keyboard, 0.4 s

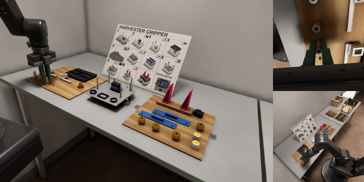R -405 368 758, 0 100 0, 51 0 86, 13. Base. Camera 399, 3 47 88, 100 -7 0

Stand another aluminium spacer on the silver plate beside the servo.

> d7 r25 s2 x13
